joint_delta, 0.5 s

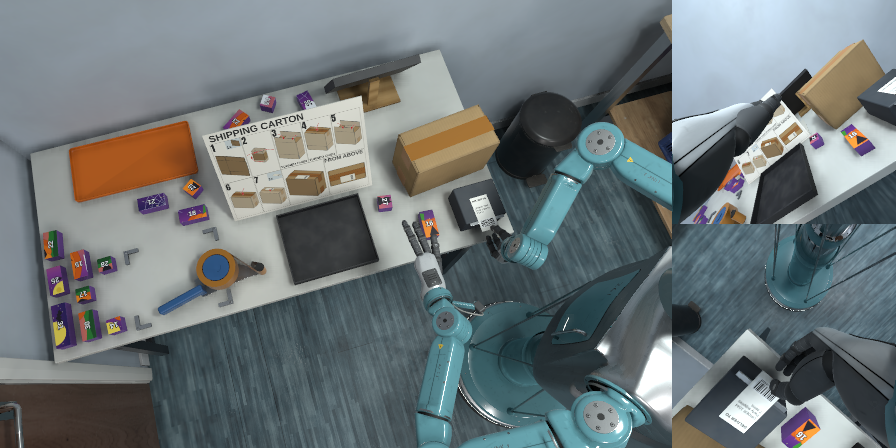R joints 87 9 -115 108 -120 82 139, 396 -75 880, 70 -43 -56, -48 29 -83, 16, tips 16 34 122, 21 63 124, 4 66 124. L joints 69 62 -84 126 18 -40 63, 491 156 995, 35 -20 -91, -80 45 -40, 30, tips 55 -104 74, 26 -143 97, 4 -154 102. Torso joints 347. Base. Camera 446 495 2226, 20 -21 -96, -74 -67 -1

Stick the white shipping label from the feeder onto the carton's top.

R503515499489499487476493t500495502i500502502m500500501 L500500500500500500500501t500499501i500500500m500500500 B500500500
